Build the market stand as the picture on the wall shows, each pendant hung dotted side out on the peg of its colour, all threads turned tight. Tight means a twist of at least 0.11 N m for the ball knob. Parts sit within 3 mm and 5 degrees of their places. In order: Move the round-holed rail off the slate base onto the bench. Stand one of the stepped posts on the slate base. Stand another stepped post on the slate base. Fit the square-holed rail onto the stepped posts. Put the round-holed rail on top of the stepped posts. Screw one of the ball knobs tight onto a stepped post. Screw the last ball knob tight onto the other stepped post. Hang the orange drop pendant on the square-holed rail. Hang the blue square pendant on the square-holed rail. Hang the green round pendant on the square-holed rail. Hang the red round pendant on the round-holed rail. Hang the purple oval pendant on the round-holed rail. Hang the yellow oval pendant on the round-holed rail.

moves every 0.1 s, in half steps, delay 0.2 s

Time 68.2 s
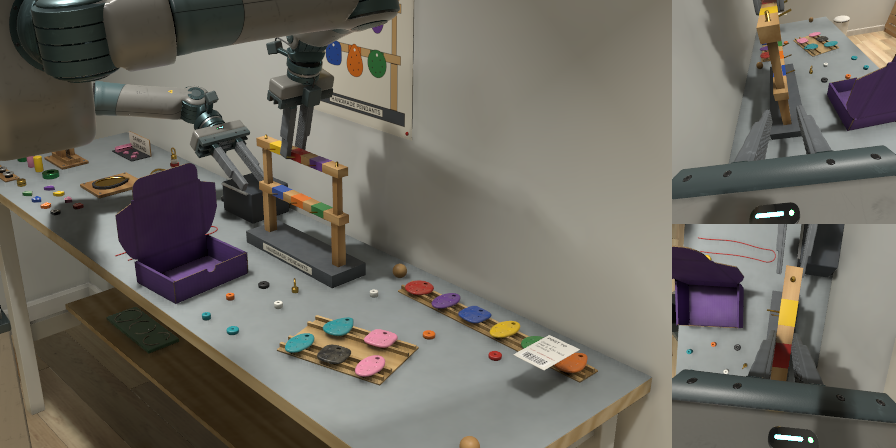C523 R477650688484597520578500563025e510555597 L454677715555550433423500436042e337625736

R501498496
hold
hold
R498498498
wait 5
R499498496500500500517
hold
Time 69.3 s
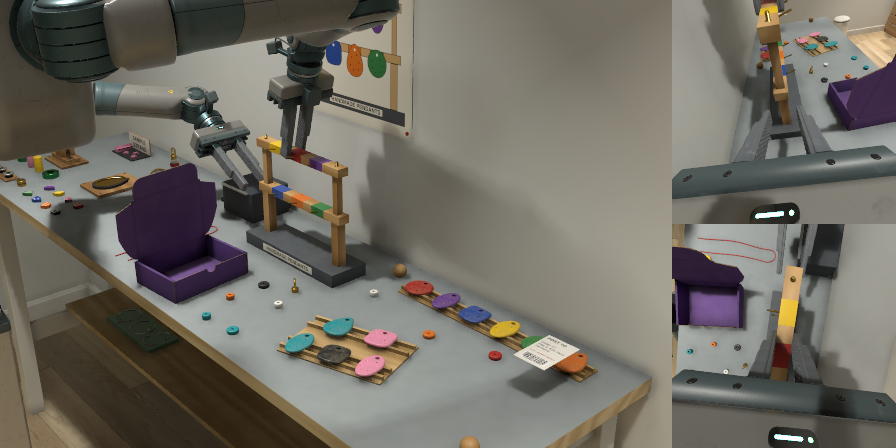C523 R477650688484597520578500563025e510555597 L454677715555550433423500436042e337625736

hold
hold
R501494496
R501490494
R504478493500498500500
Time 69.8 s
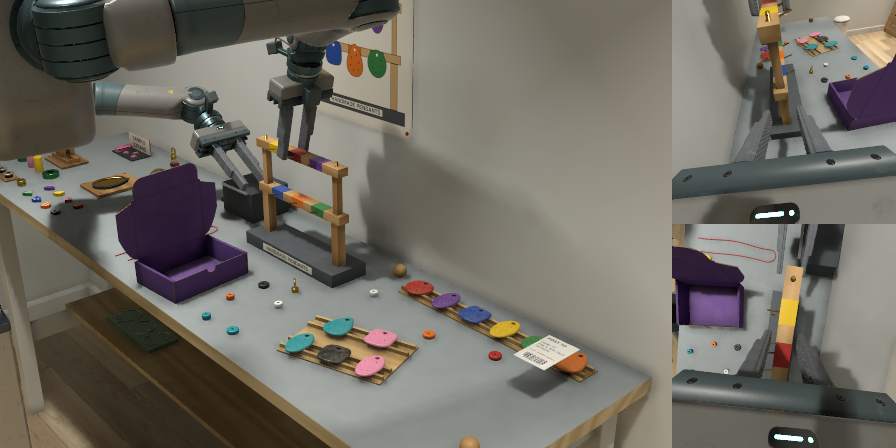C523 R477650688484597520578500563042e510555597 L454677715555550433423500436042e337625736

R509460488
R520444484501492496500
R536436477502484492500
R557448474503470488500
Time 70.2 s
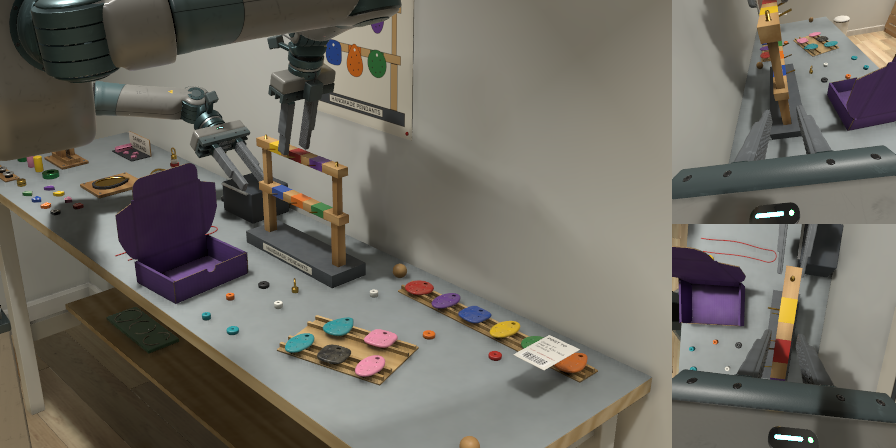C523 R478646687484597520577500564042e510553596 L454677715555550433423500436042e337625736

R582470471502456482500
R597502468503442478500
R606532466501434476500
R605558460500428473500
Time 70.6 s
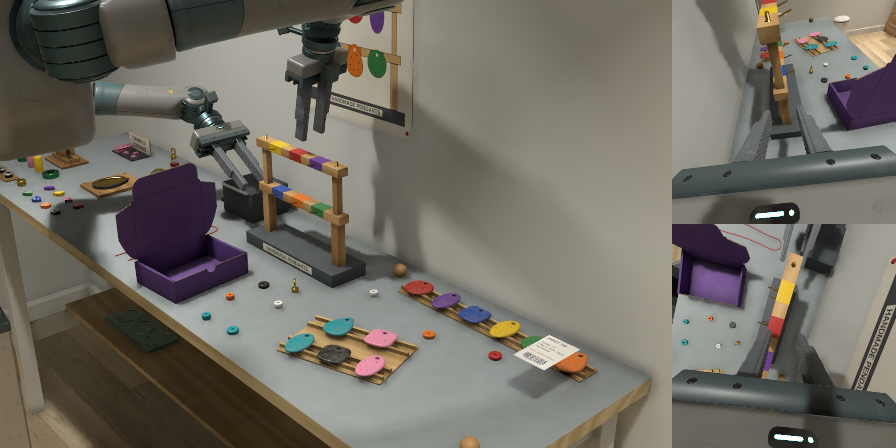C523 R488638683488598519563493577042e512548590 L454676715555550433423500436042e337625736

R600576454499424475500e510548482
R594590447497422477500e509552479
R585602439494420480500e506558481
R580614434492422482503
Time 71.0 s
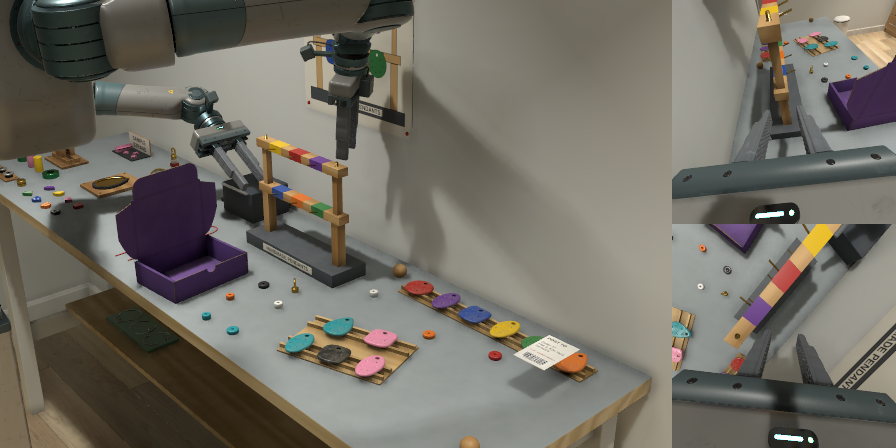C523 R506648677495599515525487596042e514554586 L454676715555550433423500436042e337625736

R576620433489422485500
R571624436488426489500
R564624442485432493500
R553614452487444493500
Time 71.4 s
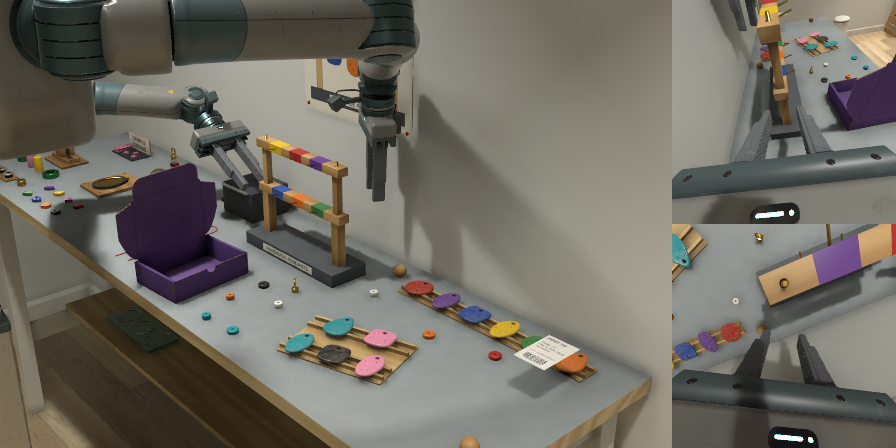C523 R520668666499600509478491597045e515564582 L454677715555550433423500436042e337625736

R540602466489458495500
R528580477493474496500
R515560489496486499500
R505540495
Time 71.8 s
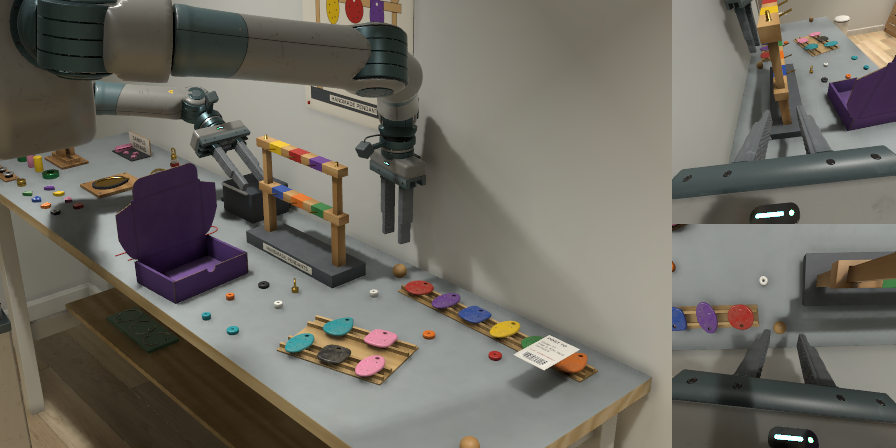C523 R529687659499600501449499586045e513578584 L454677715555550433423500436042e337625736

R501524496
R498512498
R498504498
hold
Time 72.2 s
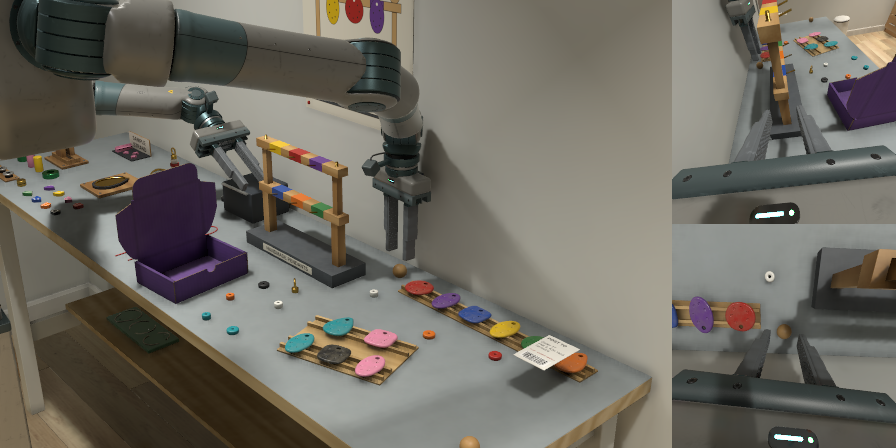C523 R531695658499600500445500584045e511584587 L454677715555550433423500436042e337625736

hold
R498506498
R498514498500500498500
R498528498
R500538500
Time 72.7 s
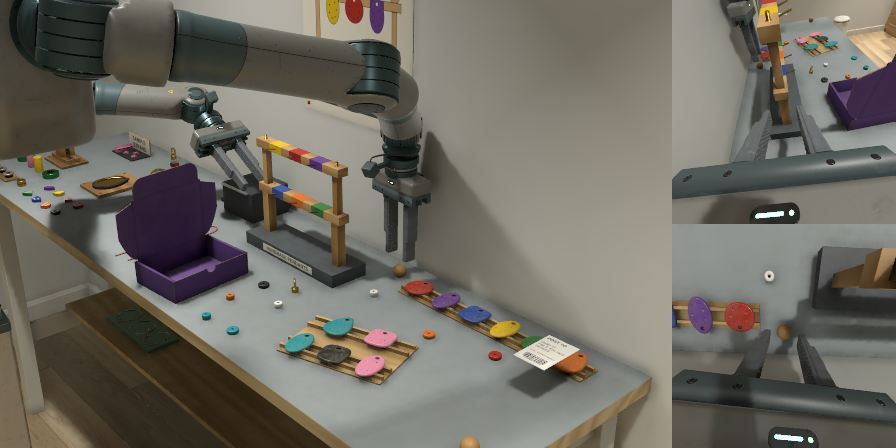C523 R531695658500600500445500584045e511585587 L454677715555550433423500436042e337625736

R500542500
R500540498
R498530498
R498520498
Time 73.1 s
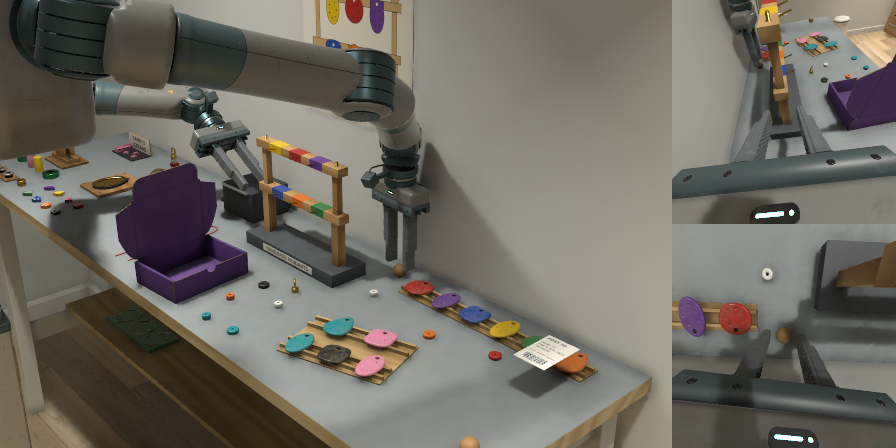C523 R531701659500600500445501584045e509589589 L454677715555550433423500436042e337625736

hold
hold
hold
R498498498502502500479
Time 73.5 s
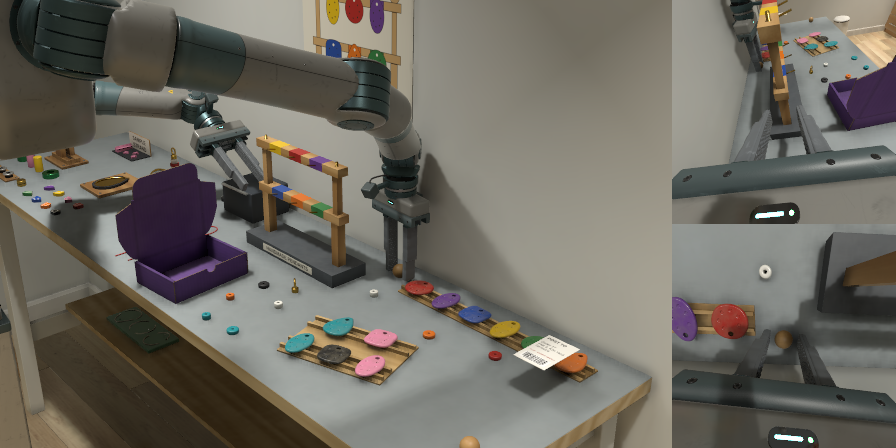C523 R531706659500600500445500584045e507593590 L454677715555550433423500436042e337625736

hold
hold
hold
hold
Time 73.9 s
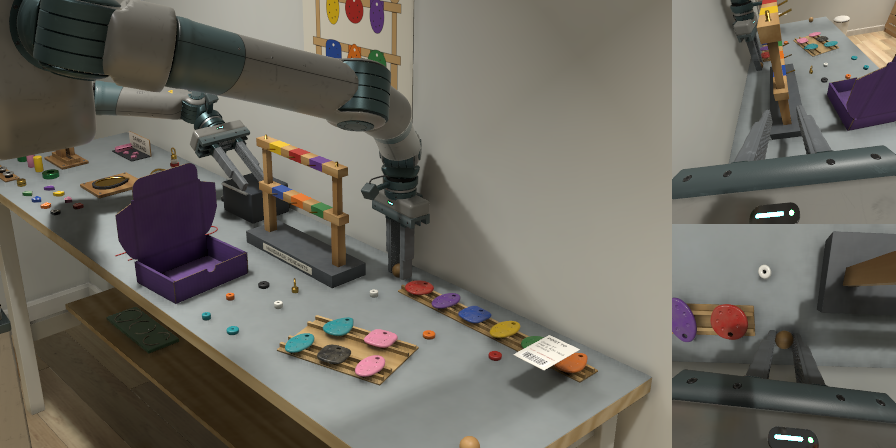C523 R531706659500600500446500584028e507593590 L454677715555550433423500436042e337625736

R498498498500500498494
hold
hold
R501498496500500500500
hold
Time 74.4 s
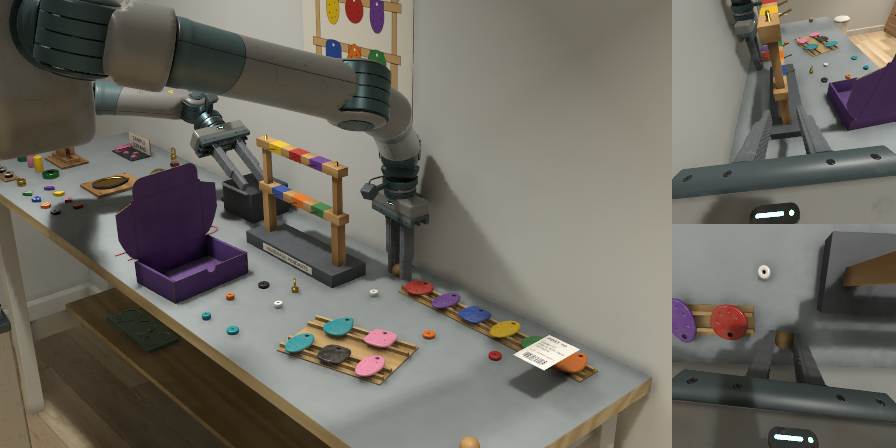C523 R531706659501600500446500584028e507592590 L454677715555550433423500436042e337625736

hold
R498498498
R498494498
R498488498
R498476498
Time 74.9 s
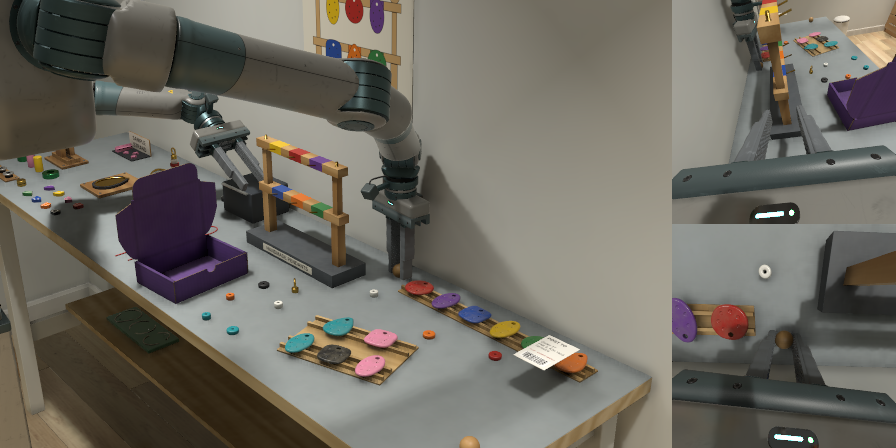C523 R531706659501600500446500584028e507593590 L454677715555550433423500436042e337625736

R498462498
R492442500500498500500e516456493
R482420506502494498500
R465402519503490497500
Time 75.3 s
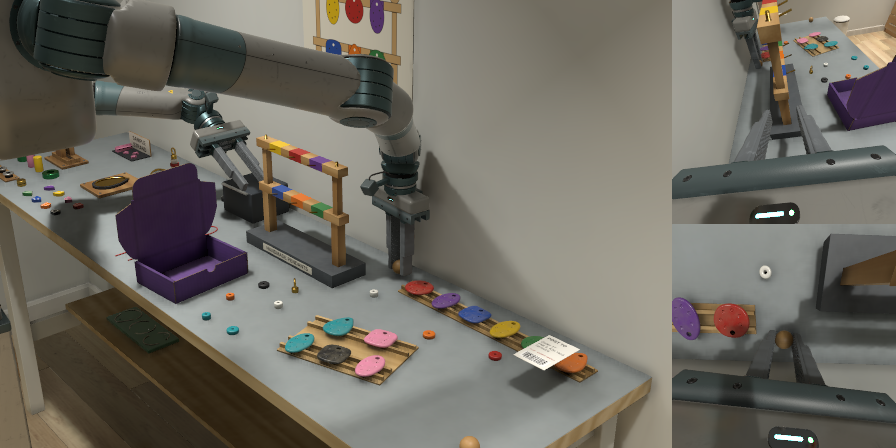C523 R531703659501600500446500584028e508590589 L454677715555550433423500436042e337625736

R448392534505486497500
R432388550505482497500
R420388566503478497500
R411392577500474498500
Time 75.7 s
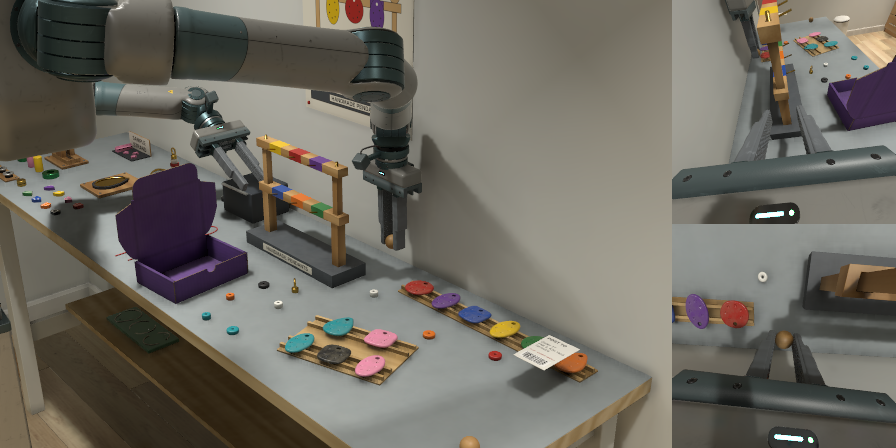C523 R526688662503600502442500581028e512578587 L454677715555550433423500436042e337625736

R408394584500472498500
R405398586500472500500
R403398587500472500500e464444580
R400402584498472500500
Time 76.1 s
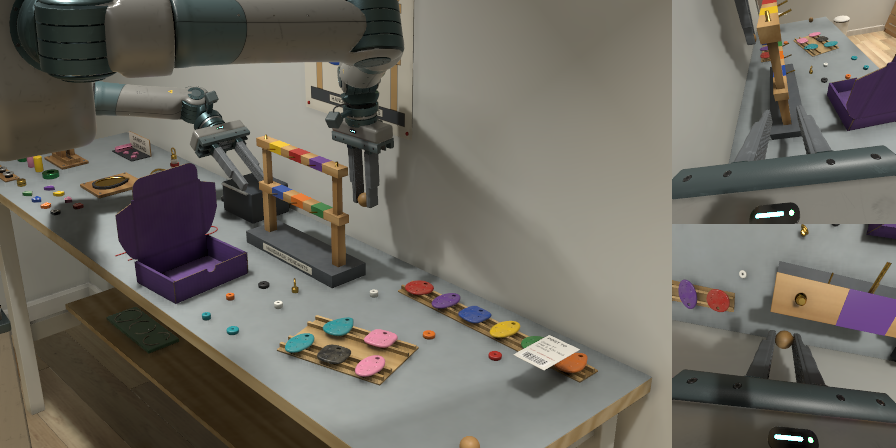C523 R512670674504600504431500572028e511567594 L454677715555550433423500436042e337625736

R394402581498470500500
R389406576498470502500
R383410568495470503500
R378422559495470503500
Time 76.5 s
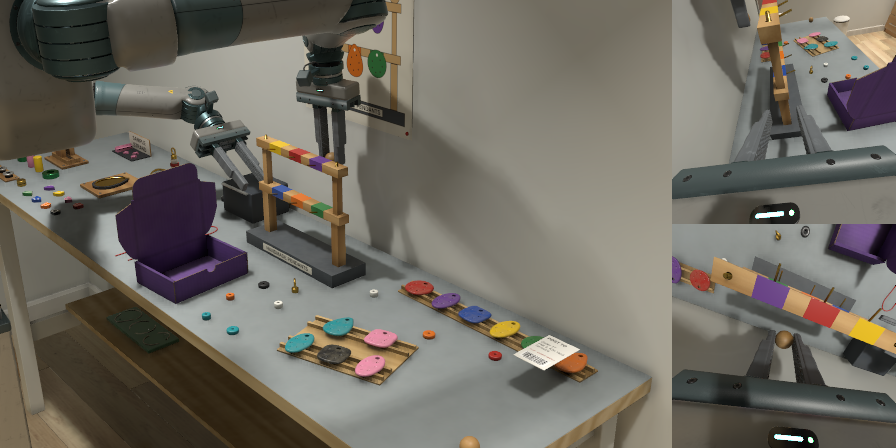C523 R495653689504600504420501560028e505557607 L454677715555550433423500436042e337625736

R378436551495470505500
R391458541495474505500
R412480530497480503500
R438504519497486503500
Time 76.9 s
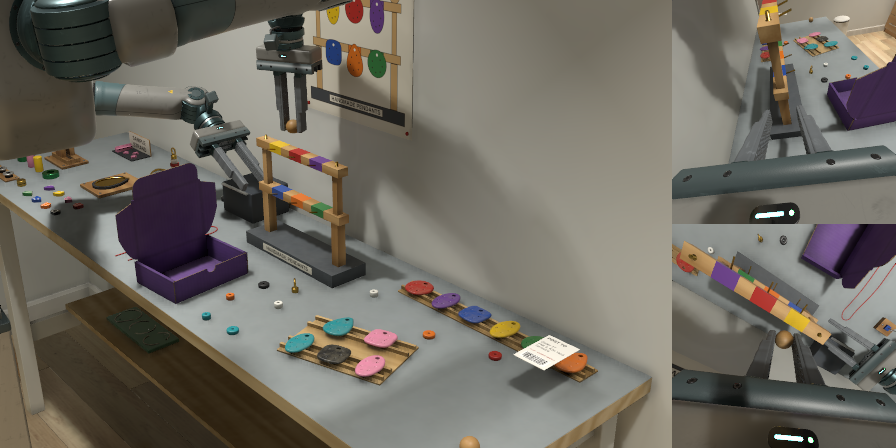C523 R475640701502600502410501544028e495550619 L454677715555550433423500436042e337625736

R465520509
R485524501
R495520497
R497512495
